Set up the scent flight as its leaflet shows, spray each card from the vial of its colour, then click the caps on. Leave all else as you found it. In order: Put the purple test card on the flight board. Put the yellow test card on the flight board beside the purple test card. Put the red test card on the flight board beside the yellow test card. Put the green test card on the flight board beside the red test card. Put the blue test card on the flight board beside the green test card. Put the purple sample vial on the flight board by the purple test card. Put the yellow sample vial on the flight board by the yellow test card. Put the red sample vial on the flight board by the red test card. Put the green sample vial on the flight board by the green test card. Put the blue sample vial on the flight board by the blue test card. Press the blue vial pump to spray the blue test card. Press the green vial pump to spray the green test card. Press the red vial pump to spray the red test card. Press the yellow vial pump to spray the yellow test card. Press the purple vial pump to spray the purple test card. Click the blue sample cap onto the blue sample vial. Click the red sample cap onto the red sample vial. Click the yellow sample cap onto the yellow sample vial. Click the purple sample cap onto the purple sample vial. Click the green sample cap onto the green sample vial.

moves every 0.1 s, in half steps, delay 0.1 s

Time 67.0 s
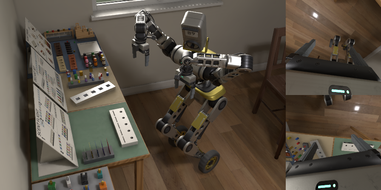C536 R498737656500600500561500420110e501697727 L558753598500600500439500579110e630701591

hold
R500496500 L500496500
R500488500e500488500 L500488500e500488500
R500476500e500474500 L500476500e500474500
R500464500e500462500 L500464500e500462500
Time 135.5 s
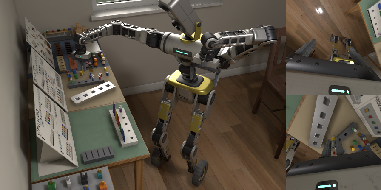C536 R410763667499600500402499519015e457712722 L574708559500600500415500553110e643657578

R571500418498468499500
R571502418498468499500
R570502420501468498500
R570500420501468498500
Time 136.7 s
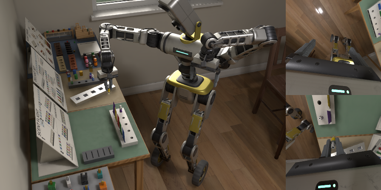C536 R453763618500600500412500452015e445704692 L574708559500600500415500553110e643657578

R570504420498468499500e499480403
R567516421498468499500e505488406
R564532428500468500500
R545560449500468500500
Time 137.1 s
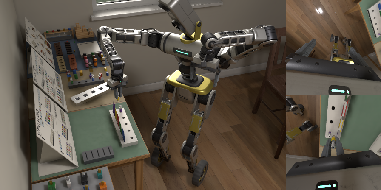C536 R468766601500600500426500433015e444701671 L574708559500600500415500553110e643657578

R526582471498468499500
R510582490498474499500
R501566498498480499500
R500542500
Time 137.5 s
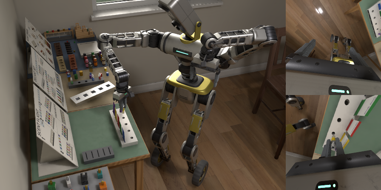C536 R473781595500600500442500419015e446707659 L574708559500600500415500553110e643657578

R500522500
R498508499
hold
hold
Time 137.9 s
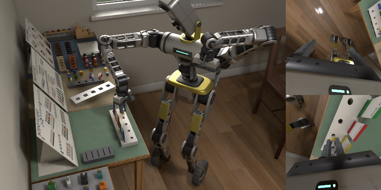C536 R473786595500600500444500417015e446710659 L574708559500600500415500553110e643657578

hold
hold
R501506503
R500512504
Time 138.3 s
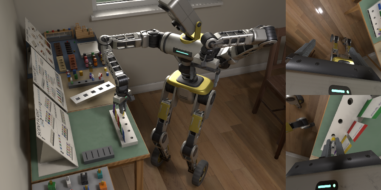C536 R473786595500600500444500417015e446710659 L574708559500600500415500553110e643657578

R499516502
R500514500
R500512500
R500510500
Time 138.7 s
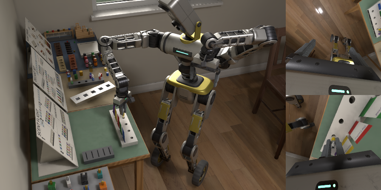C536 R473789596500600500444500417015e446711659 L574708559500600500415500553110e643657578

hold
R500504500
hold
hold
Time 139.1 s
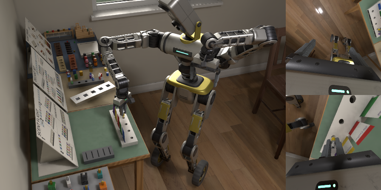C536 R473790596500600500444500417015e446712659 L574708559500600500415500553110e643657578

R498512499
R499522497502500501517
R498518499
hold
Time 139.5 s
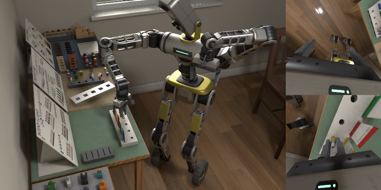C536 R473793595500600501444500417032e446713657 L574708559500600500415500553110e643657578

hold
R502496501
R501470498500502500500e497480505
R500440500498506499500e497466514
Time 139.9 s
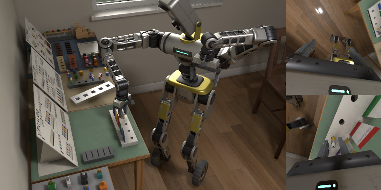C536 R473793596500600501444501417032e446713657 L574708559500600500415500553110e643657578

R494416510500516500500
R489410528500528500500
R476430555500532500500
R463458582500534500500
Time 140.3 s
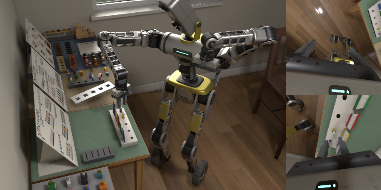C536 R471775599500600499433500426032e445705663 L574708559500600500415500553110e643657578

R456480599502534501500
R454492603503534499500
R455500601501532498500
R455502601500532500500
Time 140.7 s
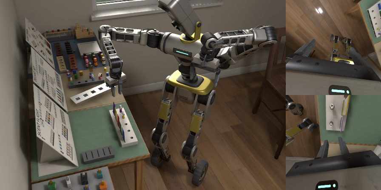C536 R460771623500600500415500447032e445707693 L574708559500600500415500553110e643657578

R457502602502532501500
R457500602502532501500
R455500601500532500500
R452500602500534500500
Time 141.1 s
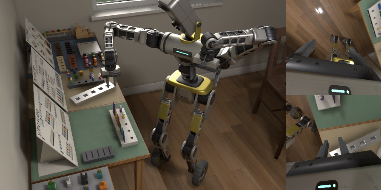C536 R452772642500600500406500466032e451710711 L574708559500600500415500553110e643657578

R454500603503534499500
R455500601503532499500e565526576
R455500601502532501500e565528564
R455502601502532501500e562524553
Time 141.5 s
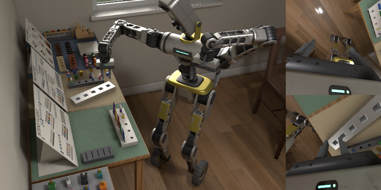C536 R442771663500600500400500490032e464715730 L574708559500600500415500553110e643657578

R457502602502534501500e558514544
R455504601500534500500e555512538
R456514599500532500500e546510528
R457524593502530501500e535510520
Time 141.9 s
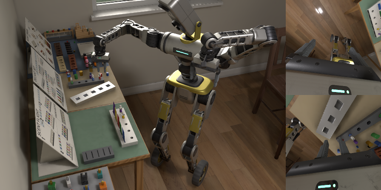C536 R433772685501600500401501515032e477719740 L574708559500600500415500553110e643657578

R469538567502526501500
R482544540502520501500
R492534518
R497518505
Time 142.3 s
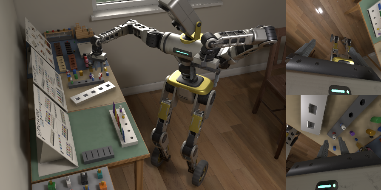C536 R427780698500600500405500532032e482721743 L574708559500600500415500553110e643657578

hold
R501502498500500500500
hold
hold
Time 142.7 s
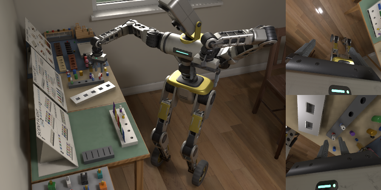C536 R427782698500600500405500532032e482721743 L574708559500600500415500553110e643657578

hold
hold
R500516500
R500534500
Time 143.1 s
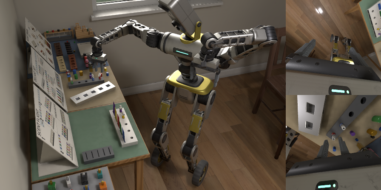C536 R427782698500600500405500532032e482721743 L574708559500600500415500553110e643657578

R500548500e497512496
R500550500
R500538500
R500522500
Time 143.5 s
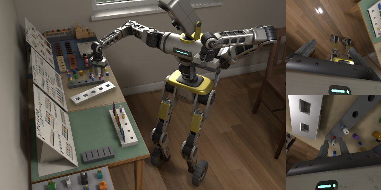C536 R427792698500600501405500532032e482722743 L574708559500600500415500553110e643657578

hold
hold
hold
R500500500497500501468
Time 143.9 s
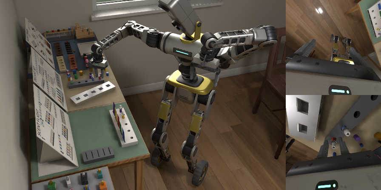C536 R427793698500600501405500532032e481722742 L574708559500600500415500553110e643657578

hold
R500500500500500500500
hold
R500484500
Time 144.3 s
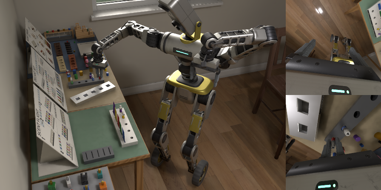C536 R427793698500600500405500532015e482722742 L574708559500600500415500553110e643657578

R500456500500498500500
R502426501500492500500e507496504
R502404501500482500500e507496504
R505400487500476500500e499488502
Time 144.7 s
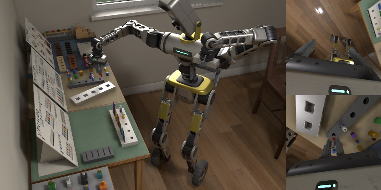C536 R427782698500600500404500528015e483721743 L574708559500600500415500553110e643657578

R515408465501474498500e483488493
R525430439501474498500e473490487
R534458416500474500500e463494479
R542482402501474498500e452492471
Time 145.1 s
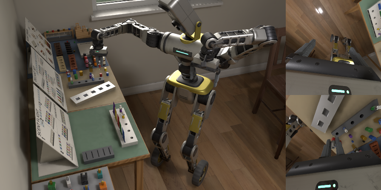C536 R431765689500600500400500509015e480719742 L574708559500600500415500553110e643657578

R543494398500474500500
R545500399500476500500
R545500399498476499500
R543500398498474499500
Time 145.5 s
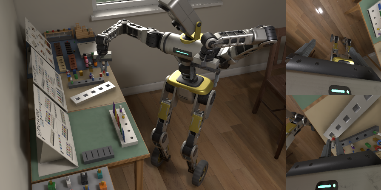C536 R440763667499600501400500491015e469716735 L574708559500600500415500553110e643657578

R543500398498474499500
R543500398500476500500
R543500398500476500500
R543500398498474499500
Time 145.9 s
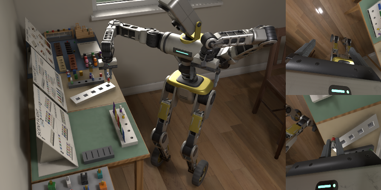C536 R450763646500600501404500473015e456711720 L574708559500600500415500553110e643657578

R543500398498474499500
R543500398498476499500e465472391
R543500398500476500500
R543498398500474500500
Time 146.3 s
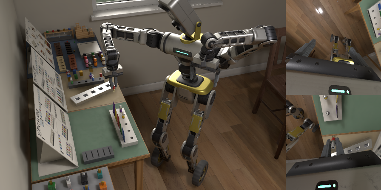C536 R459763624500600500411500455015e446706697 L574708559500600500415500553110e643657578

R545500399498474499500
R543500398498476499500
R542502400497476501500
R543508400497474501500
